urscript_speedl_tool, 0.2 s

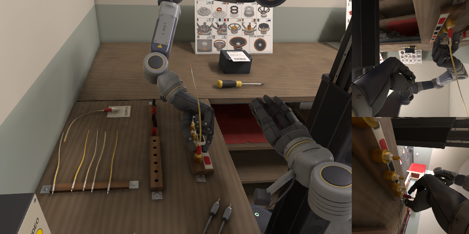R 73 428 512, 2 61 -79, 100 1 4, 7, tips 15 31 124, 15 63 126, 7 44 67, -10 40 61, -22 40 54. L 187 297 497, -46 -46 76, -39 -66 -64, 0, tips 15 -41 123, 22 -51 126, 4 -50 125, -12 -51 122, -27 -53 109. Base. Camera 493, 2 56 83, 100 -3 0

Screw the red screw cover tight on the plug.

speedl(in_tool([0.001, -0.008, 0.001, -1.51, 0.03, -1.17]), a=5) # right
rq_move(236) # right
set_thumb([0.000, 0.000, 0.000]) # right
set_index([0.000, 0.000, 0.000]) # right
set_middle([0.000, -0.007, 0.020]) # right
set_ring([0.000, 0.000, 0.000]) # right
set_little([-0.006, 0.002, 0.000]) # right
speedl(in_tool([0.000, 0.000, 0.000, 0.00, 0.00, 0.00]), a=5) # left
rq_move(255) # left
set_thumb([0.000, 0.000, 0.000]) # left
set_index([0.000, 0.000, 0.000]) # left
set_middle([0.000, 0.000, 0.000]) # left
set_ring([0.000, 0.000, 0.000]) # left
set_little([0.000, 0.000, 0.000]) # left
set_base([0.000, 0.000, 0.00])
